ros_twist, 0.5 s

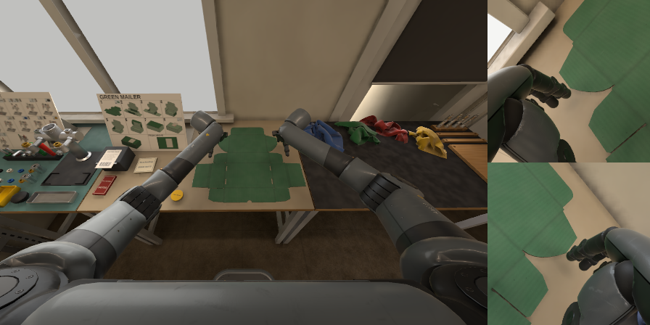R 689 -201 903, -16 -13 -98, 98 10 -18, 96, tips 17 -13 122, 29 106 123, 6 107 125, -18 107 121. L 686 154 896, -17 13 -98, -98 8 18, 96, tips 17 13 122, 29 -106 123, 6 -107 125, -18 -107 121. Base. Head 0 52. Camera 126 0 1494, 61 0 -79, 0 -100 0

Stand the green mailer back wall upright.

right_twist: {linear: {x: 0.019, y: 0.003, z: -0.046}, angular: {x: 0.00, y: 0.00, z: -0.01}}
right_gripper: {position: 0.096}
right_thumb: {thumb_x: 0.000, thumb_y: 0.000, thumb_z: 0.000}
right_index: {index_x: 0.000, index_y: 0.000, index_z: 0.000}
right_middle: {middle_x: 0.000, middle_y: 0.000, middle_z: 0.000}
right_ring: {ring_x: 0.000, ring_y: 0.000, ring_z: 0.000}
left_twist: {linear: {x: 0.017, y: -0.001, z: -0.044}, angular: {x: 0.00, y: 0.00, z: 0.00}}
left_gripper: {position: 0.096}
left_thumb: {thumb_x: 0.000, thumb_y: 0.000, thumb_z: 0.000}
left_index: {index_x: 0.000, index_y: 0.000, index_z: 0.000}
left_middle: {middle_x: 0.000, middle_y: 0.000, middle_z: 0.000}
left_ring: {ring_x: 0.000, ring_y: 0.000, ring_z: 0.000}
cmd_vel: {linear: {x: 0.000, y: 0.000}, angular: {z: 0.000}}
head: {pan: 0.00, tilt: 0.00}
